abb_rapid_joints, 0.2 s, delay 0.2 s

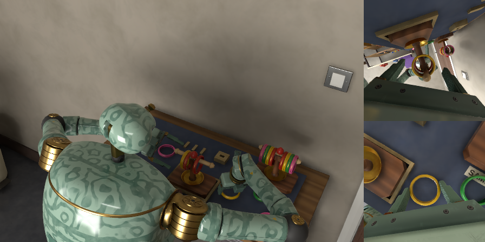R joints 77 61 -75 121 -132 84 -9, 479 -217 892, 25 25 -93, 69 -72 -1, 75. L joints 71 51 -78 115 -63 28 81, 459 23 971, 11 -96 -27, 85 -4 52, 95. Torso joints 273. Base. Camera -607 -587 2085, 70 38 -61, 50 -86 3
T_ROB_R: MoveAbsJ [76.7,60.6,-74.5,120.6,-131.9,84.1,-8.7], vmax, fine, tool0;
T_ROB_R: g_MoveTo 75.0;
T_ROB_L: MoveAbsJ [70.8,50.7,-77.7,114.9,-62.6,28.0,81.2], vmax, fine, tool0;
T_ROB_L: g_MoveTo 95.0;
Set_torso [272.7];
Set_base [0.0,0.0,0.0];

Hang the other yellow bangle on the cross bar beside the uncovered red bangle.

T_ROB_R: MoveAbsJ [77.7,61.0,-69.3,114.3,-114.1,86.8,0.1], vmax, fine, tool0;
T_ROB_R: g_MoveTo 70.1;
T_ROB_L: MoveAbsJ [83.0,54.8,-83.6,113.1,-73.7,45.5,72.7], vmax, fine, tool0;
Set_base [0.1,0.0,0.0];
